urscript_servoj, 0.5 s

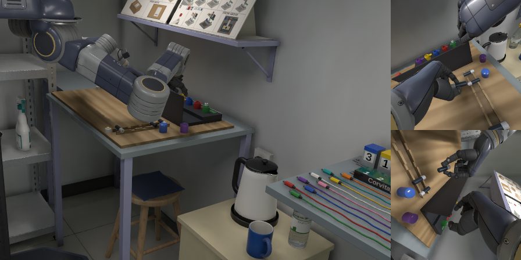R joints 50 70 -81 98 89 -49 -80, 545 -79 998, 68 16 -72, -24 97 -1, 19, tips 15 23 124, 15 71 125, 6 43 74, -10 40 66, -21 39 60. L joints 31 67 -92 119 31 -85 95, 433 13 945, 4 -28 -96, -100 -9 -1, 1, tips 15 -36 124, 16 -60 125, 7 -44 67, -10 -40 59, -21 -40 54. Torso joints 578. Base. Camera -171 -1325 1368, 51 79 -34, 85 -51 8
servoj([0.8757, 1.2205, -1.4064, 1.7162, 1.5454, -0.8616, -1.3880]) # right
rq_move(203) # right
set_thumb([0.015, 0.023, 0.124]) # right
set_index([0.015, 0.071, 0.125]) # right
set_middle([0.006, 0.043, 0.074]) # right
set_ring([-0.010, 0.040, 0.066]) # right
set_little([-0.021, 0.039, 0.060]) # right
servoj([0.5457, 1.1768, -1.5980, 2.0707, 0.5418, -1.4804, 1.6593]) # left
rq_move(252) # left
set_thumb([0.015, -0.036, 0.124]) # left
set_index([0.016, -0.060, 0.125]) # left
set_middle([0.007, -0.044, 0.067]) # left
set_ring([-0.010, -0.040, 0.059]) # left
set_little([-0.021, -0.040, 0.054]) # left
set_torso([0.578])
set_base([0.000, 0.000, 0.0000])

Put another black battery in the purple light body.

servoj([0.9998, 1.1853, -1.5630, 2.0145, 1.4314, -0.9001, -1.1624]) # right
rq_move(202) # right
set_middle([0.006, 0.044, 0.074]) # right
servoj([0.4496, 1.4598, -1.4521, 1.8099, 0.8282, -1.6495, 1.3348]) # left
rq_move(255) # left
set_thumb([0.016, -0.044, 0.121]) # left
set_index([0.016, -0.053, 0.123]) # left
set_middle([0.007, -0.044, 0.063]) # left
set_ring([-0.010, -0.041, 0.056]) # left
set_little([-0.021, -0.041, 0.051]) # left
set_torso([0.577])
set_base([0.000, 0.000, -0.0001])
